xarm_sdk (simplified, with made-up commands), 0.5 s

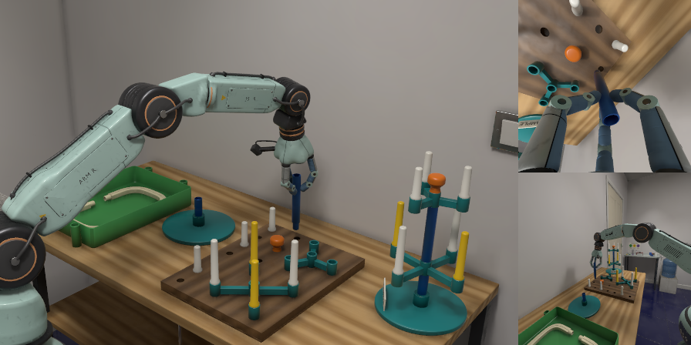R 549 -405 178, 21 -6 -98, 94 -27 22, 15, tips 0 -15 145, 15 8 145, -13 8 146. Base. Camera -902 -734 821, 89 26 -38, 29 -96 2
arm.set_servo_cartesian([549.0, -404.8, 178.0, 167.5, -0.2, 74.0])
arm.set_gripper_position(88)
arm.move_thumb(0.0, -14.5, 145.1)
arm.move_index(14.6, 8.4, 145.5)
arm.move_middle(-12.6, 7.7, 145.5)
base.move(0.0, 0.0, 0.0)

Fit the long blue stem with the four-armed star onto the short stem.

arm.set_servo_cartesian([442.0, -394.8, 211.4, 168.7, -0.5, 67.3])
arm.set_gripper_position(83)
arm.move_thumb(0.0, 8.5, 130.7)
arm.move_index(-15.3, -8.8, 122.7)
arm.move_middle(16.9, -9.3, 122.0)
base.move(-0.2, 0.0, 0.0)
